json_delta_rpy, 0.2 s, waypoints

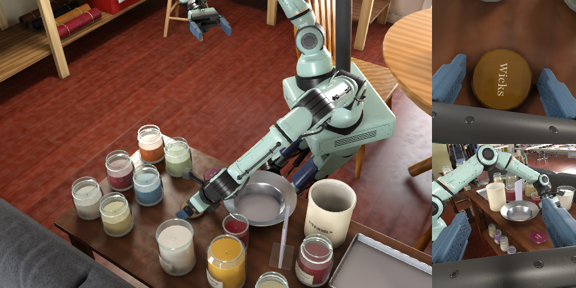R 319 -67 350, -21 97 -7, 97 22 8, 94. L 476 372 19, 38 -45 -81, -76 -65 0, 94. Camera 546 1302 1090, -12 -74 -66, -98 18 -3

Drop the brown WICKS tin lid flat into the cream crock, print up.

{"left": {"position": {"x": 0.0, "y": -0.1, "z": 0.1}, "grip": 0.49}}
